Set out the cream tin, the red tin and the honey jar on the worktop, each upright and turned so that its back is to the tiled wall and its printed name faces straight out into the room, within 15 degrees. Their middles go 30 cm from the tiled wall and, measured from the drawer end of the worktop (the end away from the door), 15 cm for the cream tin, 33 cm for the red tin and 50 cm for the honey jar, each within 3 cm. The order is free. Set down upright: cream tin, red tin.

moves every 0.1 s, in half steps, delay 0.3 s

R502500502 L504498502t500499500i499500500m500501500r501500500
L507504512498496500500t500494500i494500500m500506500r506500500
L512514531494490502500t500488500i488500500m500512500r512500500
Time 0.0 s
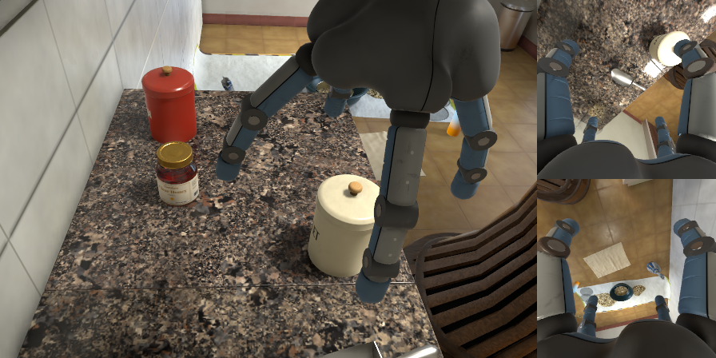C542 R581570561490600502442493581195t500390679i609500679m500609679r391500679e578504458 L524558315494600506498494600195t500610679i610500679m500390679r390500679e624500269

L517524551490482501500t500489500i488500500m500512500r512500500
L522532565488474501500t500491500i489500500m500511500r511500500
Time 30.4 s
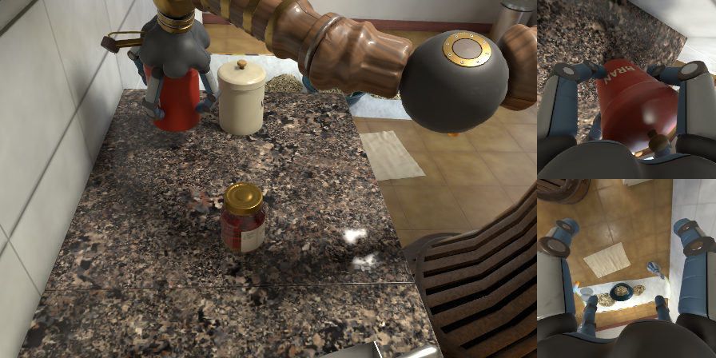C542 R581570561490600502442493581195t500390679i609500679m500609679r391500679e578504457 L460606428482593531407473527098t500560678i558500678m500442678r443499678e558550342

L517488477500462500500
L519490477500462500500
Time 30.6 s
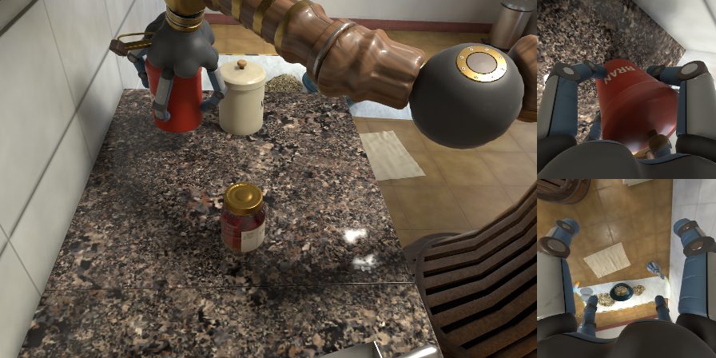C542 R581570561490600502442493581195t500390679i609500679m500609679r391500679e578504457 L462605425478593529404474513098t500560678i558500678m500442678r443499678e559551338

L521490479500464500500
L523490479498464498500
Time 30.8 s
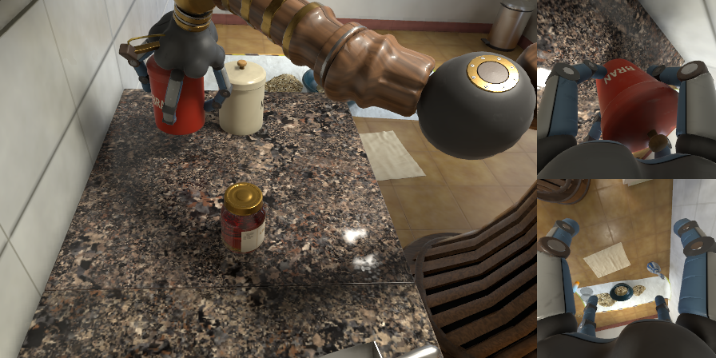C542 R581570561490600502442493581195t500390679i609500679m500609679r391500679e578504457 L464604422474593525404473499098t500560678i558500678m500442678r443499678e560552334

L523490481498462498500
L523492481500462500500
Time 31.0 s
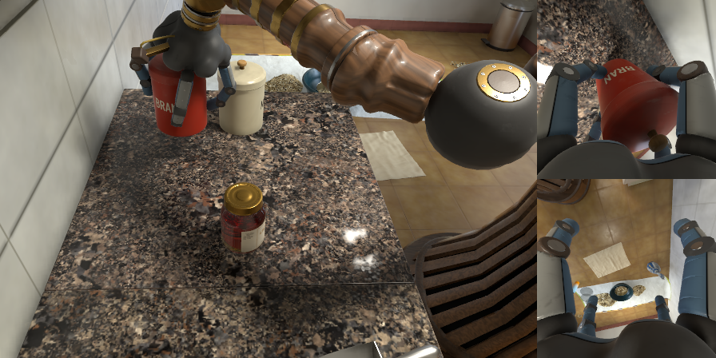C542 R581570561490600502442493581195t500390679i609500679m500609679r391500679e578504457 L465603419470593521405473485098t500560678i558500678m500442678r443499678e562552331

L523492483500464500500i454498481r545503482
L525492483500464500500
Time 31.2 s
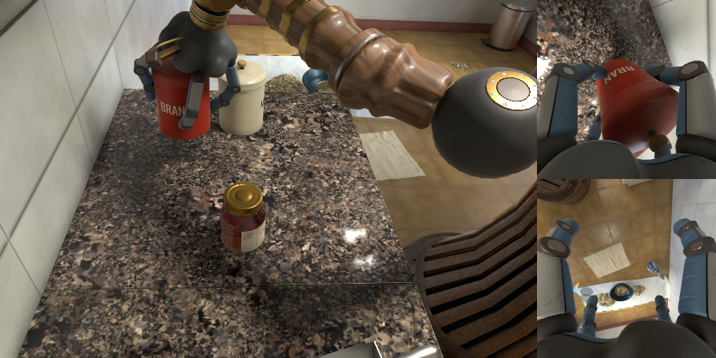C542 R581570561490600502442493581195t500390679i609500679m500609679r391500679e578504457 L468602417468593517408474472098t500560678i558500678m500442678r443499678e562552330

L525490485500462500500e500510506
L525492485500462498500
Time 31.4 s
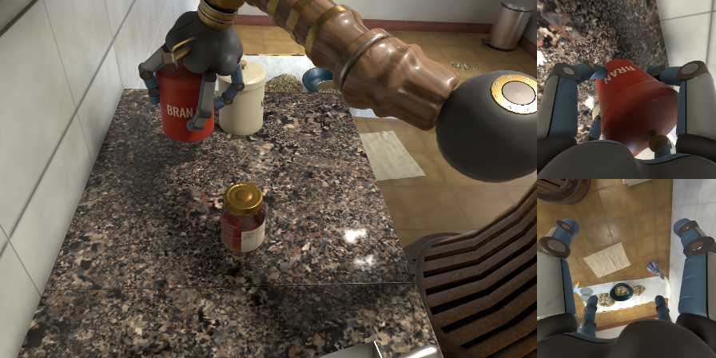C542 R581570561490600502442493581195t500390679i609500679m500609679r391500679e578504457 L470602414466593512413474459098t500560678i558500678m500442678r443499678e563553328

L527492488498464498500
L527492490498464500500
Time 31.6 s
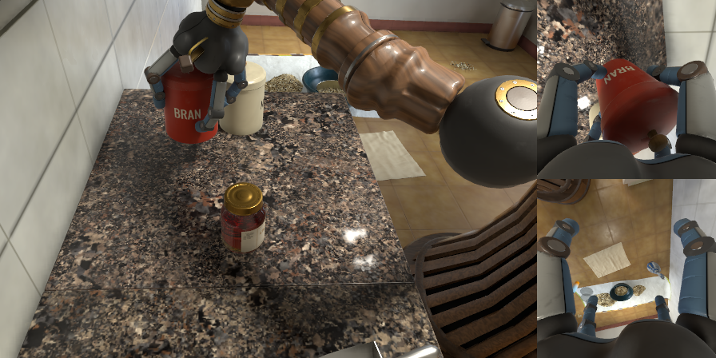C542 R581570561490600502442493581195t500390679i609500679m500609679r391500679e578504457 L472601412464593508420474447098t500560678i558500678m500442678r443499678e564554328

L529492492500462500500
L529492490500462500500
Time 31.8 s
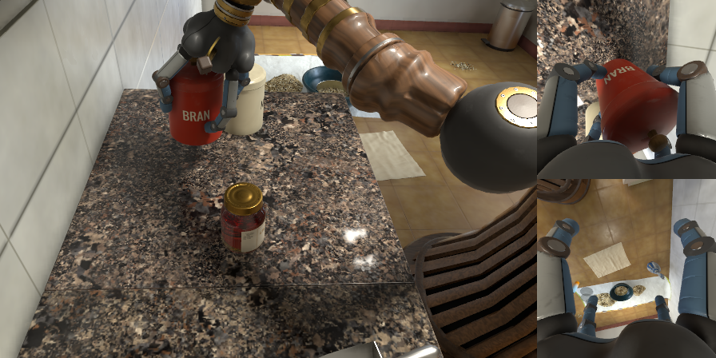C542 R581570561490600502442493581195t500390679i609500679m500609679r391500679e578504457 L474601410464593503428474435098t500560678i558500678m500442678r443500678e564555328

L529492490498462498500
L528492494498464498500e493496516
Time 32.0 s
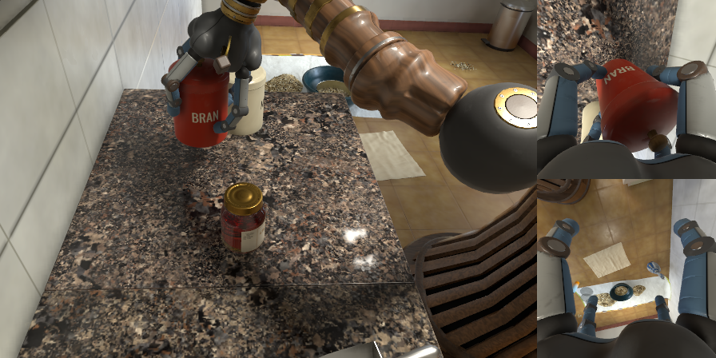C542 R581570561490600502442493581195t500390679i609500679m500609679r391500679e578504457 L477600409464593497438474426098t500560678i558500678m500442678r443500678e564555328

L530494496500464500500e490474507
L530494494500462500500e486452501
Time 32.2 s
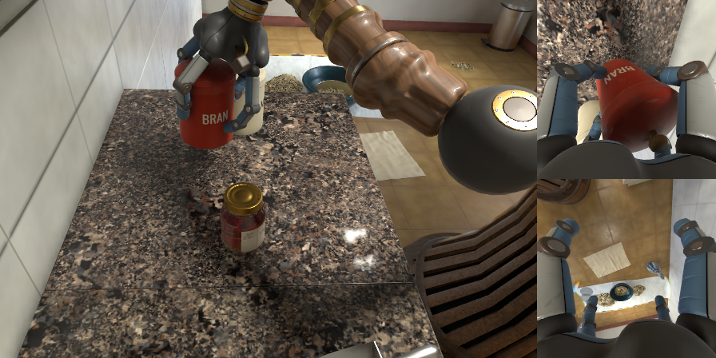C542 R581570561490600502442493581195t500390679i609500679m500609679r391500679e578504457 L480600407465593492450474418098t500560678i558500678m500442678r443500678e564556329

L531496492498462498500e488460505
L533500492498464498500e491482512
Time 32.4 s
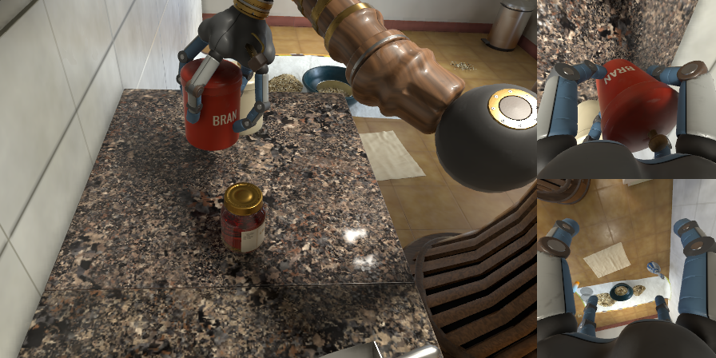C542 R581570561490600502442493581195t500390679i609500679m500609679r391500679e578504457 L483599406467593487461474411098t500560678i558500678m500442678r443500678e563554329

L532506494500464500500e491480510
L528512494500462500500e491486514
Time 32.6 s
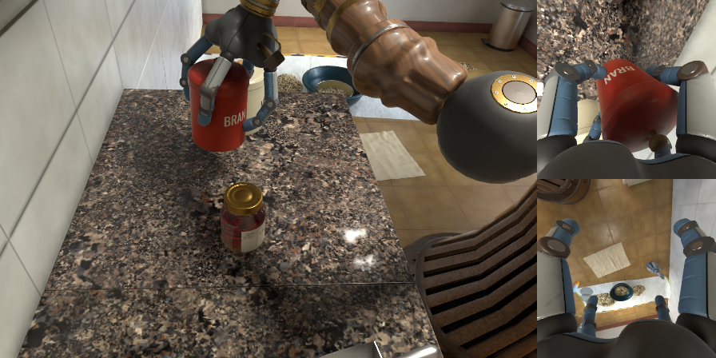C542 R581570561490600502442493581195t500390679i609500679m500609679r391500679e578504457 L486599405469593482475474407098t500560678i558500678m500442678r443500678e562549329

L524516493500462498500
L522522495500462498500
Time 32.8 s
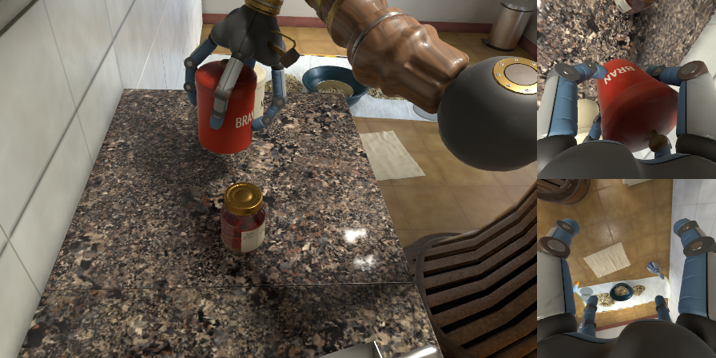C542 R581570561490600502442493581195t500390679i609500679m500609679r391500679e578504457 L490600404472593478488474404098t500560678i558500678m500442678r443500678e561547329

L520528495500462500500
L514532499500464500500
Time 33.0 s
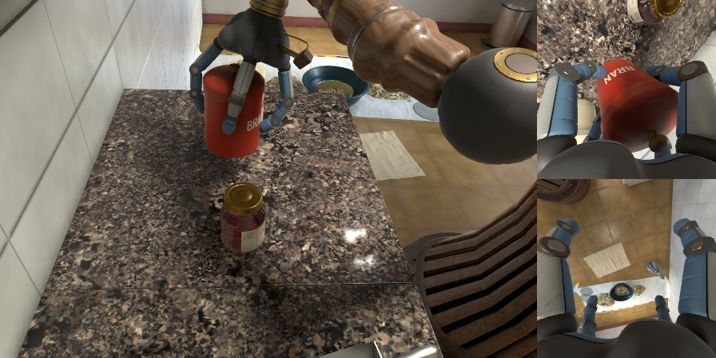C542 R581570561490600502442493581195t500390679i609500679m500609679r391500679e578504457 L492602403475593474502474403098t500560678i558500678m500442678r443500678e561548331

L510534501498466498500
L506530500498472498500t500469490m501547481r545504482
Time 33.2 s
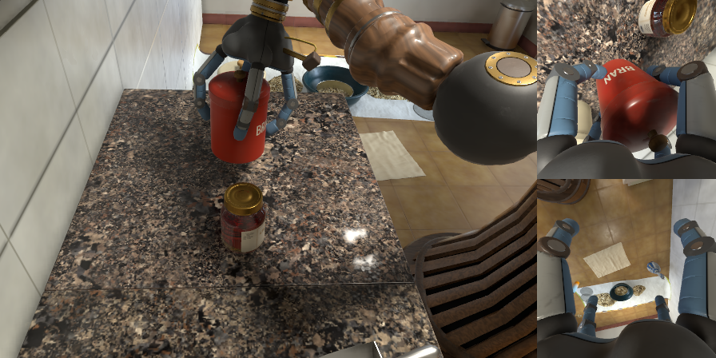C542 R581570561490600502442493581195t500390679i609500679m500609679r391500679e578504457 L495605402479593471516474405098t500560678i558500678m500442678r443500678e561551332

L504520500500480500500
L504508502500490502500
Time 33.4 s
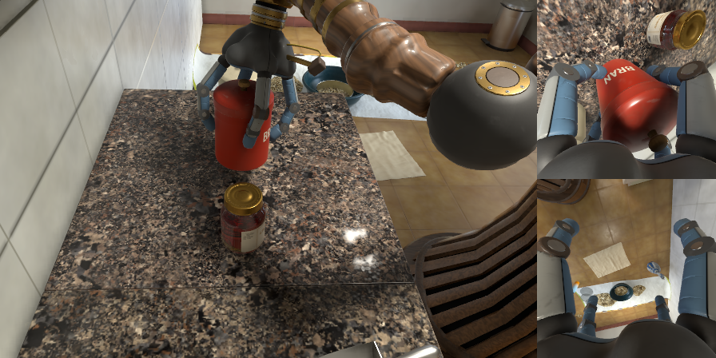C542 R581570561490600502442493581195t500390679i609500679m500609679r391500679e578504457 L496609402484594469529474408098t500560678i558500678m500442678r443500678e561553335

L504500500
L502496500500500500500
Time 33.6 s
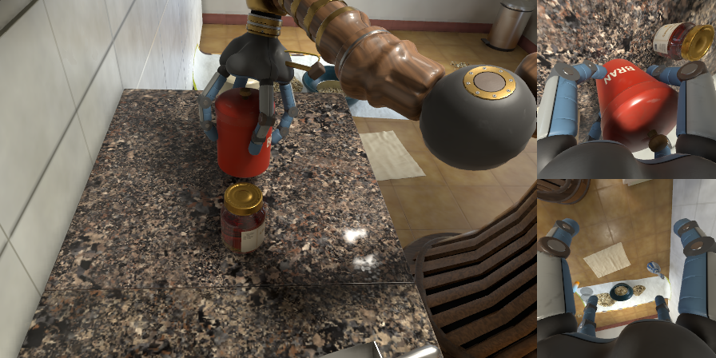C542 R581570561490600502442493581195t500390679i609500679m500609679r391500679e578504457 L496612401488593467538473411098t500560678i558500678m500442678r443500678e561555337

hold
hold
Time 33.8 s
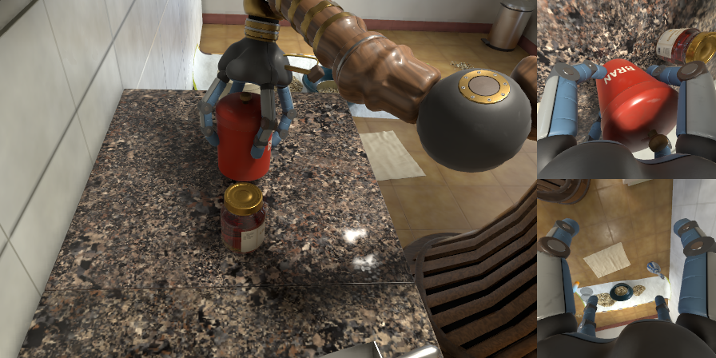C542 R581570561490600502442493581195t500390679i609500679m500609679r391500679e578504457 L496613402488593466541474413098t500560678i558500678m500442678r443500678e561556337

hold
hold
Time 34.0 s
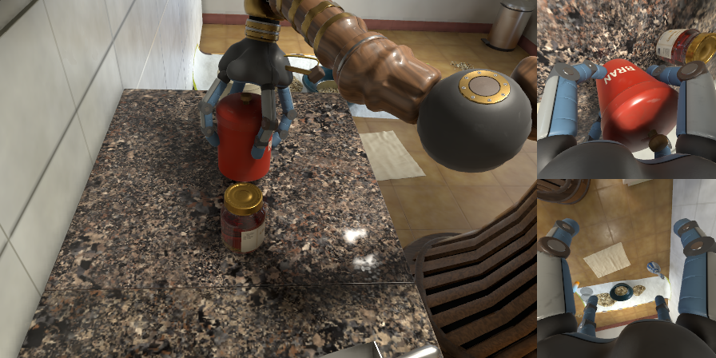C542 R581570561490600502442493581195t500390679i609500679m500609679r391500679e578504457 L496613401488593466541474413098t500560678i558500678m500442678r443500678e561556337

L502496502
L500496502
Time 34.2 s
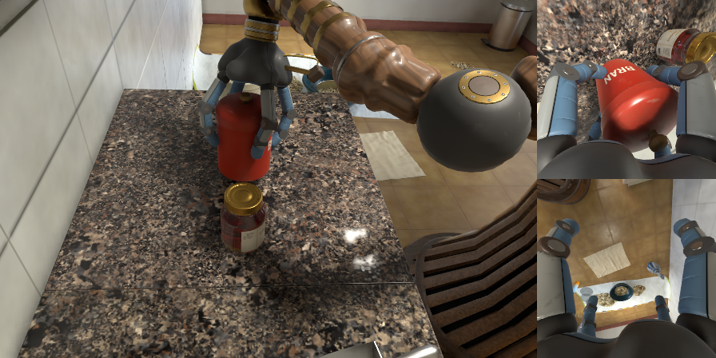C542 R581570561490600502442493581195t500390679i609500679m500609679r391500679e578504457 L496613401488593466541474412098t500560678i558500678m500442678r443500678e561556337

hold
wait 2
L502506502
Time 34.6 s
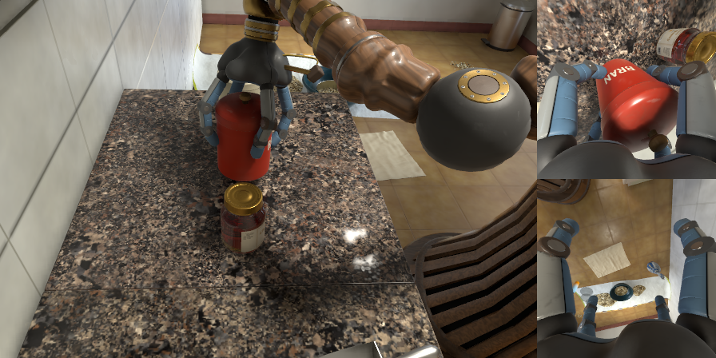C542 R581570561490600502442493581195t500390679i609500679m500609679r391500679e578504457 L496613402488593466541474412098t500560678i558500678m500442678r443500678e560556337

L500518502502500502500
L500526502
L500524500502500502500
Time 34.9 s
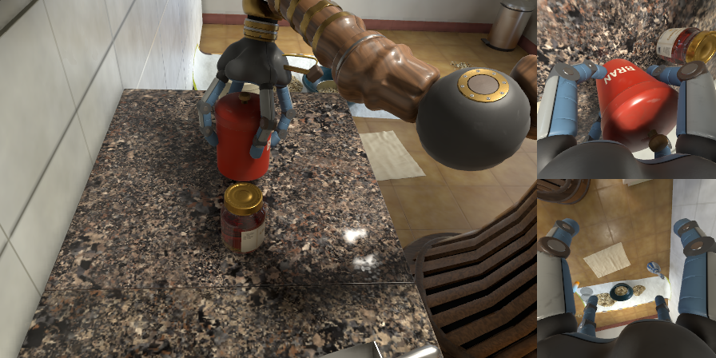C542 R581570561490600502442493581195t500390679i609500679m500609679r391500679e578504457 L496613402488593466541474412098t500560678i558500678m500442678r443500678e561556337

L502520502
L502514502
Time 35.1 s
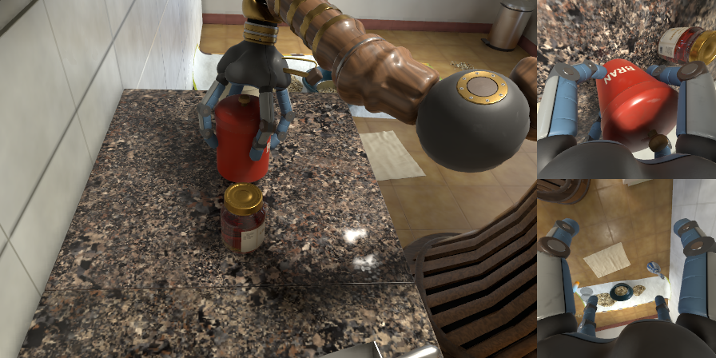C542 R581570561490600502442493581195t500390679i609500679m500609679r391500679e578504457 L496616402487594467541475412098t500560678i558500678m500442678r443500678e561558337

hold
hold
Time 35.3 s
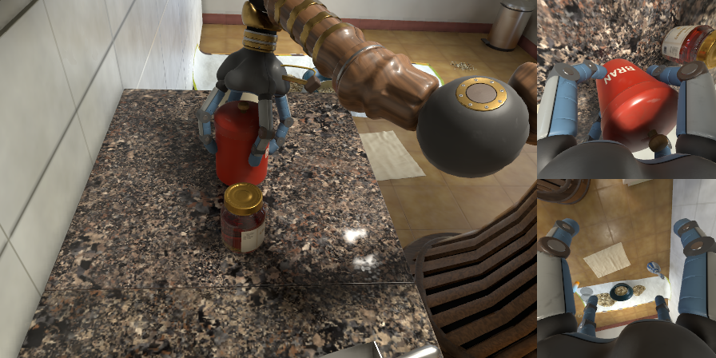C542 R581570561490600502442493581195t500390679i609500679m500609679r391500679e578504457 L495619402487594468541475412098t500560678i558500678m500442678r443500678e562559337

hold
Lt500476493i464498487m501536487r535503488
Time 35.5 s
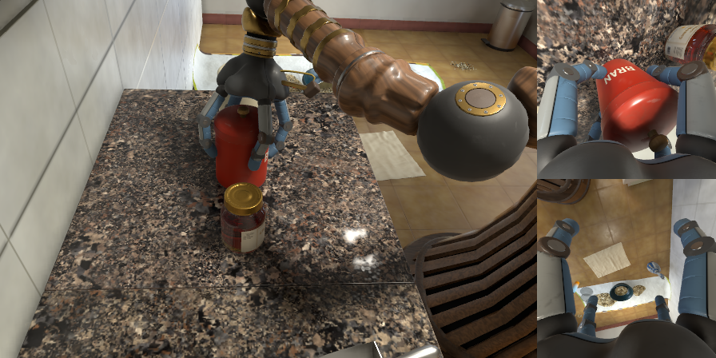C542 R581570561490600502442493581195t500390679i609500679m500609679r391500679e578504457 L495620402487594468541475412098t500560678i558500678m500442678r443500678e562559337

Lt500492498i487499497m500513497r513501497
Lt500501500i501500500m500499500r500500501
Lt500501500i501500500m500499500r499500500
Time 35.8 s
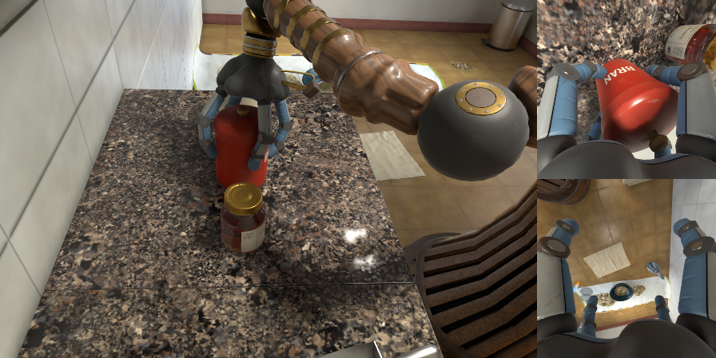C542 R581570561490600502442493581195t500390679i609500679m500609679r391500679e578504457 L495620402487594468541475412099t500561678i559500678m500441678r442500678e562559337

Lt500501500i501500500m500499500r499500500
Lt500501500i502500500m500498500r499500500
Lt500505500i506500500m500493500r494500500
Lt500512500i514500500m501486500r486500500
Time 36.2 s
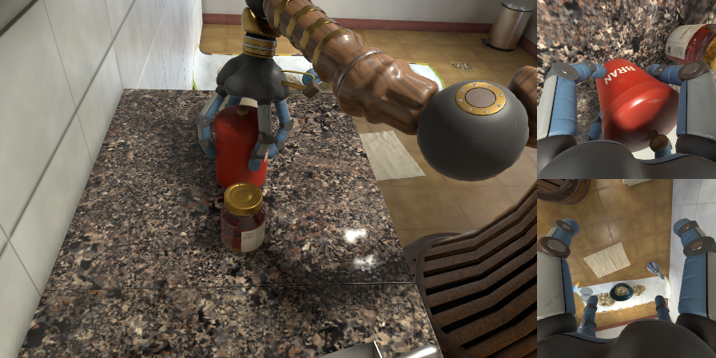C542 R581570561490600502442493581195t500390679i609500679m500609679r391500679e578504457 L495620402487594468541476412103t500563678i560500678m499440679r440500679e562559337

Lt500512500r486500500
Lt500507500r491500500
Lt500499500i501500500m500499500r499500500
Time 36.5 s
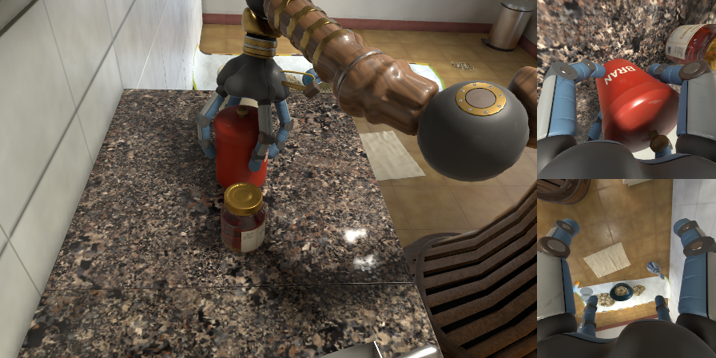C542 R581570561490600502442493581195t500390679i609500679m500609679r391500679e578504457 L495621402487594468541476412109t500565678i563500678m499436679r437500679e562559337

L502484500t500503500i504500500m500496500r496500500
L502464500
